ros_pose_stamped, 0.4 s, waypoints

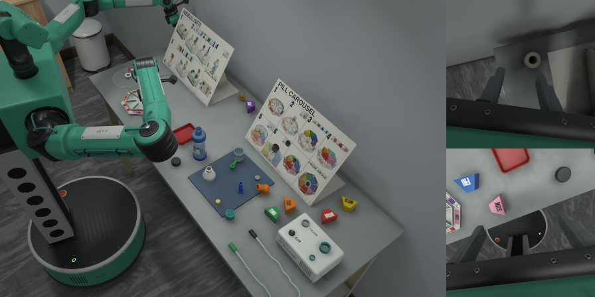R 437 -122 203, 0 1 -100, 0 -100 -1, 110. L 765 538 87, 32 -7 -94, -18 -98 1, 48. Base. Camera 263 -1215 1239, 26 60 -76, 92 -39 1
right_pose: {position: {x: 0.4369, y: -0.1221, z: 0.2028}, orientation: {x: -1.000, y: 0.000, z: -0.001, w: 0.003}}
right_gripper: {position: 0.1100}
left_pose: {position: {x: 0.7653, y: 0.5376, z: 0.0867}, orientation: {x: 0.982, y: -0.090, z: 0.165, w: 0.019}}
left_gripper: {position: 0.0477}
base: {forward: 0.0000, left: 0.0000, turn_left: 0.000}

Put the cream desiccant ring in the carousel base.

right_pose: {position: {x: 0.4368, y: -0.1219, z: 0.2027}, orientation: {x: -1.000, y: 0.000, z: -0.001, w: 0.003}}
left_pose: {position: {x: 0.7832, y: 0.5134, z: 0.0425}, orientation: {x: 0.984, y: -0.076, z: 0.162, w: 0.017}}
left_gripper: {position: 0.0507}
